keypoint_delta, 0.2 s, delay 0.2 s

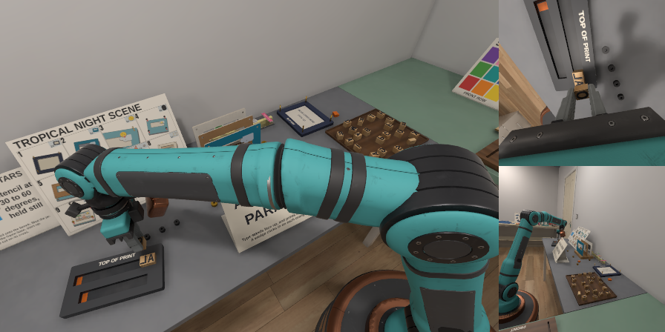R -306 538 265, 6 99 -15, -31 16 94, 24. Base. Camera 632, -4 73 68, 100 6 0

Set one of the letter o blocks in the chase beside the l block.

R469547477488504518505497473 B500500500
